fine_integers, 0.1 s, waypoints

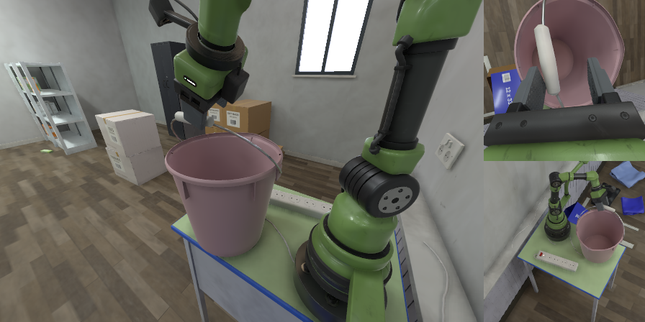R 273 77 1130, 56 -34 -76, 1 -91 42, 58. Camera 50 304 1186, 49 -74 -46, -83 -55 0
27341,7698,113012,26122,1857,7899,5753

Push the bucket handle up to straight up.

27417,3129,114845,27980,1103,8526,3353
